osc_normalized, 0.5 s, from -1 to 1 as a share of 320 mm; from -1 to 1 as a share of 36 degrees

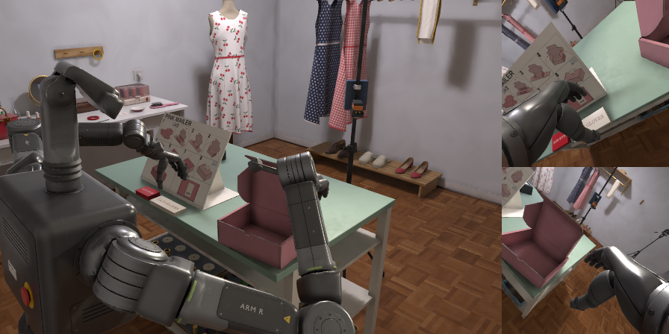R 524 -168 1033, 21 18 -96, 89 37 26, 84, tips 15 -3 124, 21 96 125, 4 96 125, -12 97 122, -28 97 106. L 498 384 935, 5 0 -100, -100 -4 -5, 81, tips 15 1 124, 21 -94 126, 4 -95 126, -12 -95 121, -28 -96 107. Base. Camera -204 -765 1516, 63 68 -37, 73 -68 0

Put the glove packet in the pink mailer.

[0.000, 0.001, 0.000, 0.000, 0.000, 0.000, -0.75, 0.000, 0.000, 0.000, 0.000, 0.000, 0.000, 0.000, 0.000, 0.000, 0.000, 0.000, 0.000, 0.000, 0.000, 0.000, 0.051, 0.262, -0.048, 0.008, 0.079, 0.001, -0.68, 0.000, 0.000, 0.000, 0.000, 0.000, 0.000, 0.000, 0.000, 0.000, 0.000, 0.000, 0.000, 0.000, 0.000, 0.000, 0.000, 0.000, 0.000]
